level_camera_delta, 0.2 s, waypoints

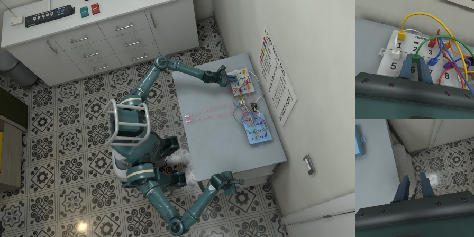R 67 1529 258, 42 90 9, 19 0 -98, 25. L 118 1652 966, 84 53 15, 19 -1 -98, 15. Base. Camera 1699, -15 91 39, 99 16 0

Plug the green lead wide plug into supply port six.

R496500506 L500496500500500499510 B500499500
